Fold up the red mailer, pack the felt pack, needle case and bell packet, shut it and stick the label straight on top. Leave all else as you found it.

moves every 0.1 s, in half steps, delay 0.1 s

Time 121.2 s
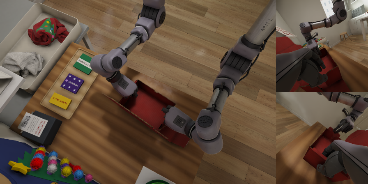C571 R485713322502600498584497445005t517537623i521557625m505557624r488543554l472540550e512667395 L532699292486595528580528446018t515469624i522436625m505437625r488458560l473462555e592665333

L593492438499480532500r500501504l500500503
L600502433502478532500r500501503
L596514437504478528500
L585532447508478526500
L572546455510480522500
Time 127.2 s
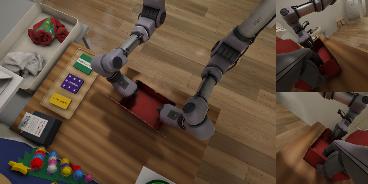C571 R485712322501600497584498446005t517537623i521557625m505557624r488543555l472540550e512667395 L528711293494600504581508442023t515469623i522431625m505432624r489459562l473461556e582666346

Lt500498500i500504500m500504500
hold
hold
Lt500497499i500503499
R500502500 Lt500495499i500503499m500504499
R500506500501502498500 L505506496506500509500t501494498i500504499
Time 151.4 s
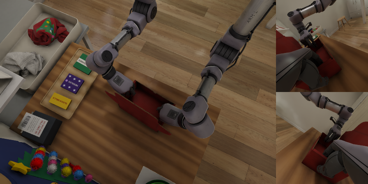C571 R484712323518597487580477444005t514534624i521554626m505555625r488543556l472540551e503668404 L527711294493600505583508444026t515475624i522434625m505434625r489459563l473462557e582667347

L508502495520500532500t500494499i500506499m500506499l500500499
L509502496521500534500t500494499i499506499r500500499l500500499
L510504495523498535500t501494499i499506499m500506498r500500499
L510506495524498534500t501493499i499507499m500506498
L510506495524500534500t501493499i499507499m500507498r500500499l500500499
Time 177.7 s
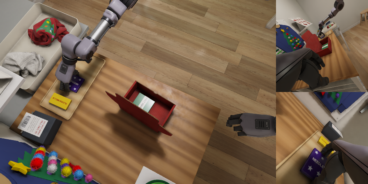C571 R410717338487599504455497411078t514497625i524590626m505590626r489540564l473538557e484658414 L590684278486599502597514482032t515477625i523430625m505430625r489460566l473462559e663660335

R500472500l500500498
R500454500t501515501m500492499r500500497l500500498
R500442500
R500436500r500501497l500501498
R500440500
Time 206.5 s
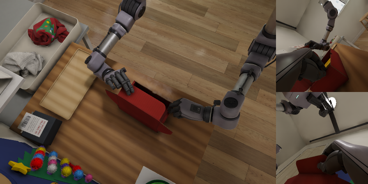C571 R488670307558493419510402515000t516542624i521556626m505550624r488543556l472540551e490665406 L532703297439579497571553454000t515457624i521445626m505447625r489460563l473462558e622669351

R501528498471492524500
R500524500478492520500
R503514502489494510500m500485492
hold
R502506504i498482492
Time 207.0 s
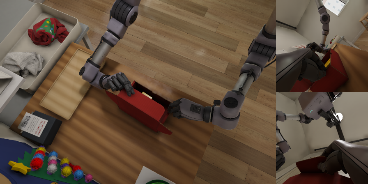C571 R488674307562486423523409535000t515541624i521554626m505551625r488543556l472540551e482657391 L532703297439579497571553454000t515457624i521445626m505447625r489460563l473462558e622669351

hold
hold
hold
R502496504514498492500t500512496i499490497m500492496
R502486504526500485500t501500500i500499500m500499500
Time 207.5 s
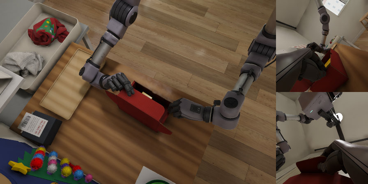C571 R488673307562486423522409534000t515541624i521554626m505551625r488543556l472540551e482657391 L532703297439579497571553454000t515457624i521445626m505447625r489460563l473462558e622669351

R506482506530502481500t500499500i500501500m500501500
R505482503532504480500
R505484503532504480500t499500499i500500499m500501499
R504486505530504478500t499499500i500500499m500501500
R502488504530504478500t499495500i500504499m500506500
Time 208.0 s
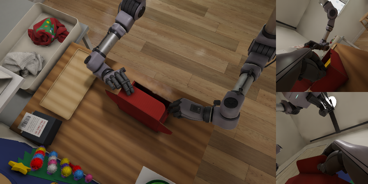C571 R488669307558497418506401508002t515539624i521558627m505553625r488543556l472540551e490665406 L532703297439579497571553454000t515457624i521445626m505447625r489460563l473462558e622669351

R500490507526504481500t499490500i501507498m500510500r500498504l500499504
R489492521517502487500t500487500i501512499m500512501r500499505
R475496541t500488500i501512499m500512501r500499505l500499504
R455498564t501489500i501510500m500511500r500499505l500499504
R446500575500500500500t500492500m500510499r500499505l500499504
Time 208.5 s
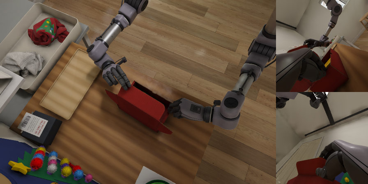C571 R484667313556503417495400493029t515525624i523571625m505567626r488542561l473539555e494668418 L532703297439579497571553454000t515457624i521445626m505447625r489460563l473462558e622669351

R464500555m500506500r500499504
R486500522r500499502l500499502
hold
hold
hold
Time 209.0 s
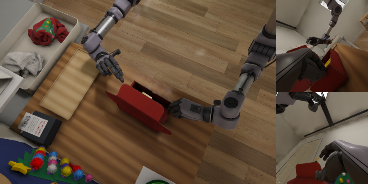C571 R478667322556503417495400493041t515519624i523575625m505575625r489540566l473537559e488667428 L532703297439579497571553454000t515457624i521445626m505447625r489460563l473462558e622669351

hold
hold
R502502501
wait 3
R490518505503500525500t500496500i500504501m500503500 L511484497496500500500t501498499i500501499m500500499l500500499
R479536511507498549500t500493500i501507501m500507500 L520458494491500499500t500512501i501490501m500488501r500500501l500500501
R474540512507498561500i501507500 L521444492487500502500t500523502i502477501m500474502r500500503l500500502
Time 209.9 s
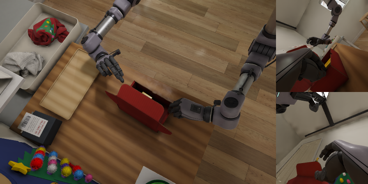C571 R478669322556507417501400492043t515518624i523576625m505576626r489540566l473537559e487667427 L533702297439579496571553454000t515457624i521446625m505448625r489460563l473462557e623668351

R476538509508498564500 L521448489486500503500t500530501i502474500m500472500
R480534509509498562500 L516460486482506503500t500523500
R483530508509498562500 L511470483476512501500m500492499
R485526505508498564500 L506476475473514502500t500505499
R487522502509498562500 L504480472473514502500
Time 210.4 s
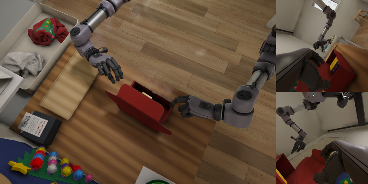C571 R472679325544542420553417485056t515512624i524582625m505582626r489540566l473537559e479664430 L538690293437577487568546443054t515487625i524418625m505418625r489460566l473462559e632665347

R492518502509498562500 L501482465473516502500
R494512499509498562500 L494484461473516502500
R498508496507496561500 L489488458473514502500
R496504491506494558500 L485492456473516502500
R485502472505484538500 L474494446483524501500
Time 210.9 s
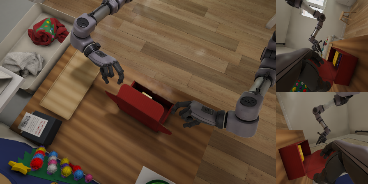C571 R468684325515565425589458482056t515512624i524583625m505582626r489540566l473537559e482665430 L537685284433571477559532425056t515489624i524418625m505418625r489460566l473462559e629664339

R471498449502472515500 L465494436493534500500
R461494434501464503500 L455492437499538502500
R468494438500462500500 L455494451500536500500
R490496456501472498500 L462498481501528498500
R512498472503484499500 L466500505501516498500
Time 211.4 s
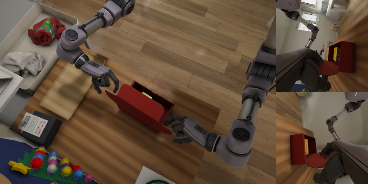C571 R462684313522568430597474505056t515512624i524583625m505582626r489540566l473537559e477660405 L527684270427568492534526410056t515489624i524418625m505418625r489460566l473462559e608660320

R534502479502490501500 L467502522501510498500
R541502479500492500500 L466500524498508499500
R529500483 L476500516
R510500495500498500500 L489500507500502500500
L499502502
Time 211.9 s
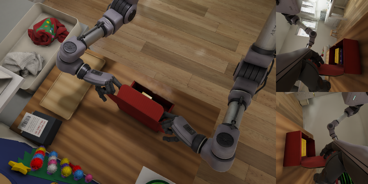C571 R468684307529568433595474515056t515512624i524583625m505582626r489540566l473537559e480658395 L519683274427568499525525407056t515489624i524418625m505418625r489460566l473462559e597659320

hold
hold
R500500500
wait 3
R500502500t500505500i500496500m500496500 L503502499t500495500i500503500m500504500
R499502502t500506500i499495500m500495500 L504504498t500494500i500505500m500505500
R499504502t500506500m500495500 L504504498t500494500m500505500
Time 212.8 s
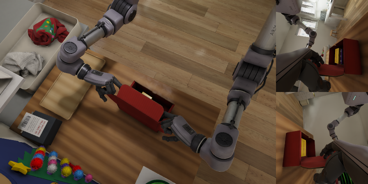C571 R469684307529568433595474515052t515514624i524581625m505580626r489540566l473537559e481658395 L519684274427568500525526407053t515487624i524419625m505420625r489460566l473462559e597659319

R496504502t500504500i500495500m500495500 L504502498t500496500i500505500m500505500
Rt500504500i500495500m500495500 L506502499t500496500i500505500m500505500
Rm500494500 L506502499i500505500m500505500
R499502502t500504500i500496500m500494500 L506502499t500497500i500505500m500505500
R498502503t500504500i500496500m500494499 L505502496t500497500i500505500m500505500
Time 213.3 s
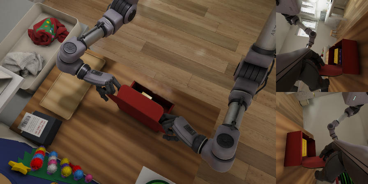C571 R468685307529568433595474515039t515520624i523574625m505573626r489540566l473537559e480658395 L520685274427568500525526407039t515481624i523426625m505427625r489460566l473462559e597658319

R495500504t500504500i500496500m500497499 L507500497t500496500i500505500m500505500
R495500504503500499500t500504500i500496500m500501500 L506498499503500499500t500496500i500505500m500505500
R495500504t500504500i500496500m500502500 L506500499t500496500i500505500m500499500
R496500507501498498500t500504500i500496500 L506500499t500496500i500505500m500498500
R496498507501498498500t500504500i500496500 L508500498501500498500t500496500i500505500
